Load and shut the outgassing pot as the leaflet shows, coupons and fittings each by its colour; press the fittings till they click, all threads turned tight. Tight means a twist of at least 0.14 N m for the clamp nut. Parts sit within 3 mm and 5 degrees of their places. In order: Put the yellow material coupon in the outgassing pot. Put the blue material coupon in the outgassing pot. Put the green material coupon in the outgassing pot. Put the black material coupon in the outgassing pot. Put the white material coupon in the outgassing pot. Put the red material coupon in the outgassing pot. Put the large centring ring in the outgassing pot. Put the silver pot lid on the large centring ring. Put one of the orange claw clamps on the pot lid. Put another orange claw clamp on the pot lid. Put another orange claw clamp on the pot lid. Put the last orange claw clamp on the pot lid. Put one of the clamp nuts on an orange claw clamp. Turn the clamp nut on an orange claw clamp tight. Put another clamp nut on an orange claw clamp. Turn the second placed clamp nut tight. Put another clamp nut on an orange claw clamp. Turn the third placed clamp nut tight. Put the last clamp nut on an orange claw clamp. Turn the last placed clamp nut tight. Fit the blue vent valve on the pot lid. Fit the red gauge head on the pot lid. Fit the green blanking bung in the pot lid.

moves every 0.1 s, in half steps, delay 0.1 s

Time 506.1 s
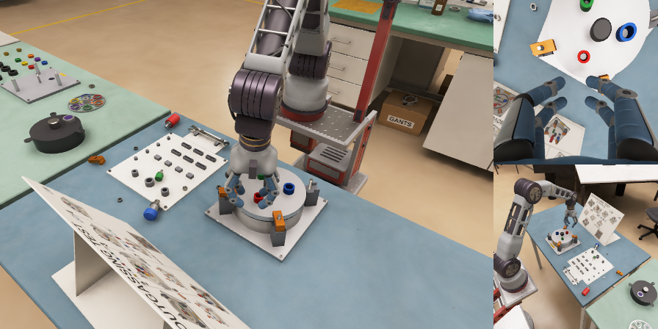C540 R504635381499600505600501490030t518477647i518523647m482523647r482477647e533531458

R403516561505544497500
R403516561507546498500
R403516561507548498500
R401516559507550498500
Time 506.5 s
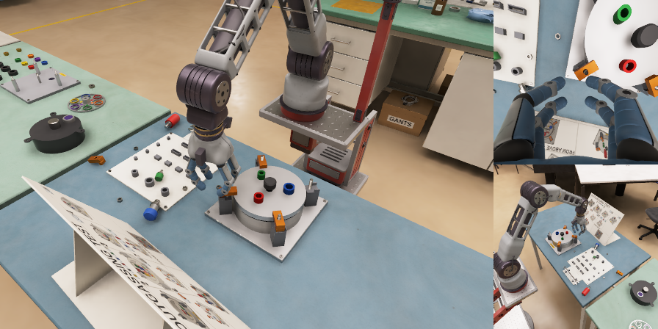C540 R483638395504600509591500458030t518477647i518523647m482523647r482477647e522532462

R401514559505554497500
R401516561506554496500
R401516559506554496500
R401518559506554496500
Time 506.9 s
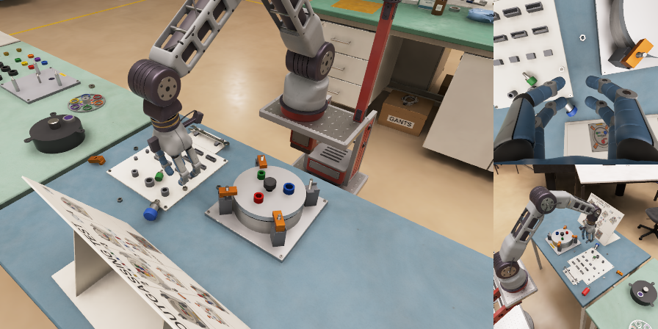C540 R461642408510599510567501426030t518477647i518523647m482523647r482477647e509536465

R400516558504552495500
R397516559502550494500
R399516560502548494500
R399516560502546494500
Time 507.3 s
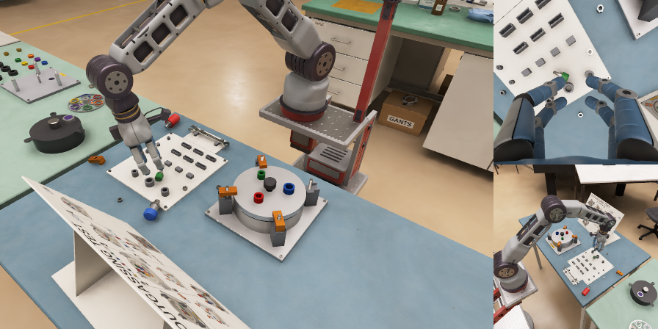C540 R439645420518598507533501406030t518477647i518523647m482523647r482477647e494544470

R397518559502544494500
R397518559499542496500
R397518559499538496500
R400518558499534496500
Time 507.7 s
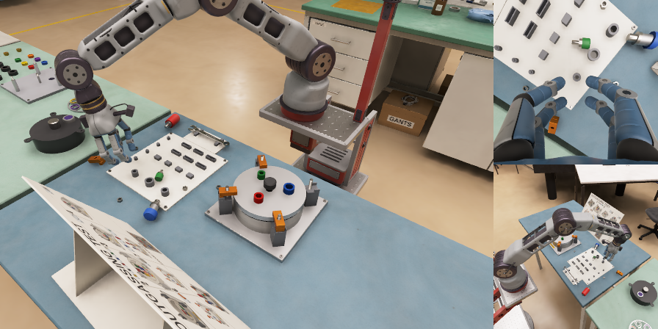C540 R417649433524597501500501400030t518477647i518523647m482523647r482477647e479556477

R405524556499532497500
R432532541501524498500
R461544523501514498500
R485532508500506500500
